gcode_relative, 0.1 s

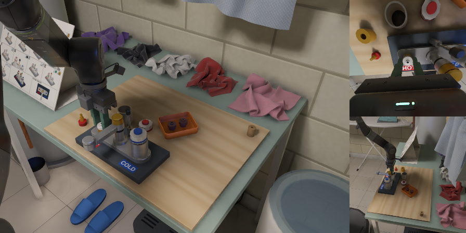R 477 316 75, 0 0 -100, 6 -100 0, 27. Base. Camera 119 -284 619, 59 52 -61, 66 -75 1

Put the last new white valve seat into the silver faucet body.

G91 G1 X0.0 Y0.0 Z0.0 A0.0 B0.0 C0.0 S37.9
